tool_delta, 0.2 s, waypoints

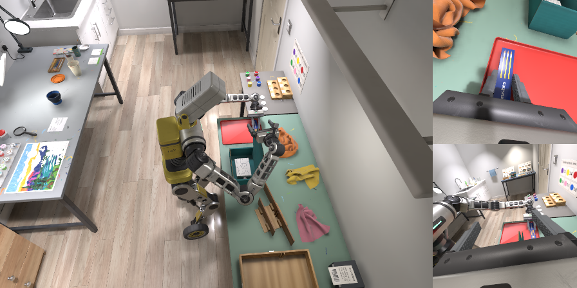R 219 1070 962, -28 19 94, 96 4 28, 110. L 267 1433 1258, 5 65 -76, -100 0 -7, 32. Base. Camera 1458, -1 79 61, 100 1 0

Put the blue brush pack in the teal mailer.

R500501500 L498500502500500500490 B500500500
